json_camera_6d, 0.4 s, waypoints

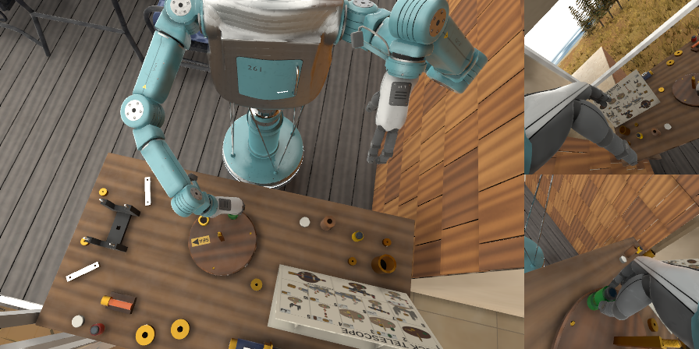R -98 119 1065, -2 34 94, 100 -3 3, 15, tips 15 26 124, 15 68 125, 6 45 63. L 227 -87 674, -2 34 94, 4 -94 34, 96, tips 15 12 123, 21 -106 124, 4 -106 125. Base. Camera 1122, 2 -34 -94
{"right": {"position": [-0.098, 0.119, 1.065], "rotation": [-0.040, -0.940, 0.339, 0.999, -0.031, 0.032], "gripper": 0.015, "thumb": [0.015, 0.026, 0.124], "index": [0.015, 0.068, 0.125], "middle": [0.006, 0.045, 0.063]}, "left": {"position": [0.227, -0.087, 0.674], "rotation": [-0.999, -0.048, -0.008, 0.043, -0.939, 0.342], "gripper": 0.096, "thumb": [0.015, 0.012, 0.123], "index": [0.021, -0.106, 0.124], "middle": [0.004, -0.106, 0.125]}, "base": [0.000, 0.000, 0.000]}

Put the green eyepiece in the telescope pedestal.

{"right": {"position": [-0.099, 0.123, 1.075], "rotation": [-0.040, -0.940, 0.339, 0.999, -0.031, 0.032], "gripper": 0.001, "thumb": [0.015, 0.038, 0.121], "index": [0.017, 0.056, 0.122], "middle": [0.006, 0.045, 0.063]}, "left": {"position": [0.227, -0.087, 0.674], "rotation": [-0.999, -0.048, -0.008, 0.043, -0.939, 0.342], "gripper": 0.096, "thumb": [0.015, 0.012, 0.123], "index": [0.021, -0.106, 0.124], "middle": [0.004, -0.106, 0.125]}, "base": [0.000, 0.000, 0.000]}
